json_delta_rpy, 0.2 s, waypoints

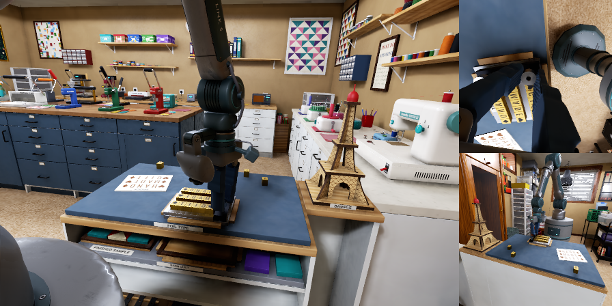R 456 -60 63, -1 0 -100, -98 20 1, 22. Base. Camera 11 -259 340, 89 35 -30, 38 -92 3

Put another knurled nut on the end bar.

{"arm": {"position": {"x": 2.9, "y": 4.7, "z": -0.1}, "rotation": {"roll": 0.5, "pitch": -0.2, "yaw": -29.5}, "grip": 0.00}, "base": {"forward": 0.7, "left": 1.1, "turn_left": 0.0}}
